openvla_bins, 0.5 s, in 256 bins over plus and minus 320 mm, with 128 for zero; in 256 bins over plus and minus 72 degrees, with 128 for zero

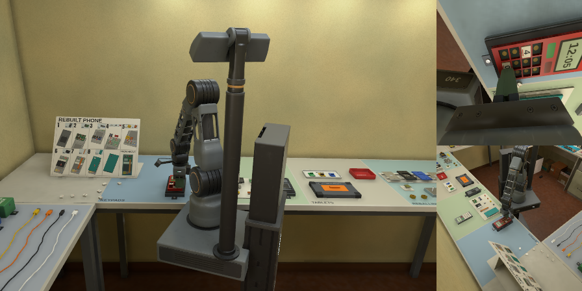R -173 176 1481, -5 93 35, -5 -36 93, 0. Base. Camera 735, 4 -94 -35

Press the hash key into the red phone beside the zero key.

127 119 125 128 128 128 0 128 128 128
